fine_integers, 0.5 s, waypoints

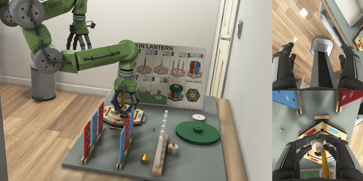R 396 -225 74, 0 -1 -100, -76 65 -1, 6, tips 18 -12 144, 18 10 143, -18 23 147, -18 -24 146. L 346 171 221, 0 0 -100, 20 -98 0, 126, tips 18 74 147, 18 -74 147, -18 -74 147, -18 74 147. Base. Camera -198 -1298 657, 48 80 -37, 87 -49 7
39640,-22488,7373,13060,-28567,97,634,1819,-1242,14372,1842,992,14261,-1842,2310,14651,-1842,-2400,14634,34555,17143,22139,-31257,-3140,12,12610,1843,7401,14657,1842,-7409,14653,-1842,-7409,14653,-1842,7409,14653,0,0,0

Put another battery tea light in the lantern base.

39488,-22259,6828,13430,-28387,91,657,1819,-1237,14376,1842,961,14247,-1842,1055,14263,-1842,-1164,14244,34550,17115,22148,-31256,-3141,3,12610,1843,7402,14656,1842,-7409,14653,-1842,-7409,14653,-1842,7410,14653,7,-1,1
